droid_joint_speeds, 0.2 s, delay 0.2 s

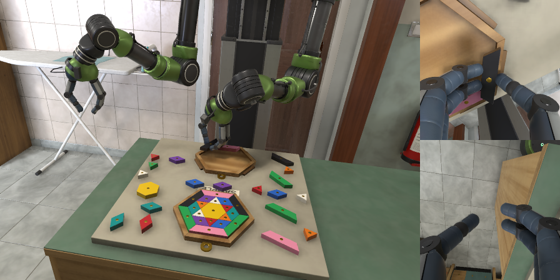R joints 32 1 122 -27 -91 -144, 395 -478 979, 0 0 -100, -23 97 0, 27, tips 0 -23 145, 12 22 147, -12 22 147. L joints -32 3 101 52 -97 102, 363 -90 891, -10 -17 -98, -49 -85 19, 15, tips 0 16 146, 12 -17 146, -12 -17 146. Torso joints 684. Base. Camera 1164 6 1307, -89 -11 -45, -15 99 5

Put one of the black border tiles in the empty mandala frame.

[0.00, 0.00, 0.00, 0.00, 0.00, 0.00, 0.78, 0.000, 0.000, 0.000, 0.000, 0.000, 0.000, 0.000, 0.000, 0.000, 0.01, -0.01, -0.03, 0.00, 0.02, -0.04, 1.00, 0.000, 0.000, 0.000, 0.000, 0.000, 0.000, 0.000, 0.000, 0.000, 0.000, 0.000, 0.000, 0.00]
